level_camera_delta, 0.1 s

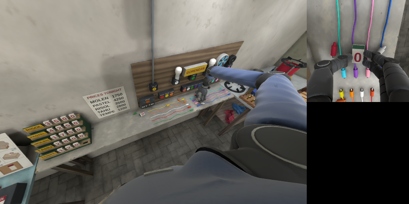R 513 860 792, 0 100 0, 30 0 -96, 28, tips 0 -26 176, 15 25 178, -15 24 178. Base. Head -21 49. Camera 883, 0 76 66, 100 0 0

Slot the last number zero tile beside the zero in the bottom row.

R501484500500500500485t500515495i500489497m500488496 B500500500
